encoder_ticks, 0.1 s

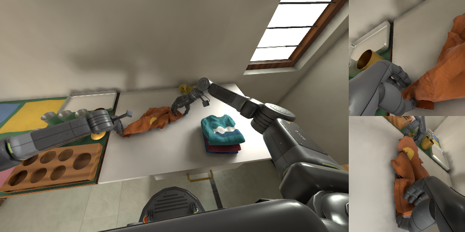R joints 68 32 -73 67 108 -64 -66, 541 -113 847, 0 10 -100, 4 99 10, 37, tips 15 20 124, 21 72 125, 4 72 125, -12 72 122, -27 74 109. L joints 71 53 -88 115 39 -77 88, 465 223 846, -6 -5 -100, -95 -31 7, 32, tips 15 -24 125, 21 -71 125, 4 -70 125, -13 -71 122, -28 -73 109. Torso joints 296. Base. Head -8 48. Camera 88 -11 1382, 63 -9 -77, -14 -99 1
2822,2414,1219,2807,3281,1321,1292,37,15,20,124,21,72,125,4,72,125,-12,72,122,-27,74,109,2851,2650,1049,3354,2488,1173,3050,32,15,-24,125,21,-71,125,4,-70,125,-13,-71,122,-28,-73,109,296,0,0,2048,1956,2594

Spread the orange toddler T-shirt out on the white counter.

2811,2411,1228,2804,3289,1329,1280,30,15,24,124,21,68,125,4,68,125,-12,67,122,-27,69,109,2852,2650,1052,3351,2512,1173,3041,24,15,-29,125,21,-65,125,4,-66,126,-13,-65,122,-27,-68,109,296,0,0,2048,1956,2594
